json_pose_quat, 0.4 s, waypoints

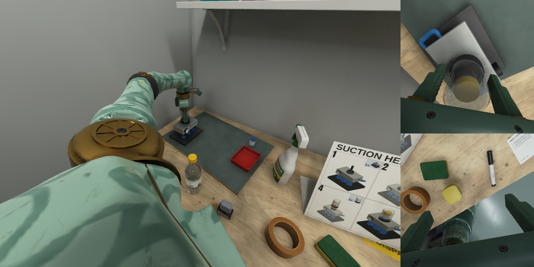R 465 -148 297, 0 0 -100, 9 -100 0, 110. L 322 735 141, 1 0 -100, -37 -93 0, 64. Base. Head 62 41. Camera 69 75 618, 35 67 -65, 88 -47 0
{"right": {"position": [0.465, -0.148, 0.297], "rotation": [0.000, 0.999, 0.046, 0.000], "gripper": 0.110}, "left": {"position": [0.322, 0.735, 0.141], "rotation": [0.001, 0.982, -0.191, 0.003], "gripper": 0.064}, "base": [0.000, 0.000, 0.000], "head": [1.084, 0.707]}

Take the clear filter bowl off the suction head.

{"left": {"position": [0.322, 0.735, 0.140], "rotation": [0.001, 0.838, -0.546, 0.003], "gripper": 0.024}, "base": [0.000, 0.000, -0.001]}
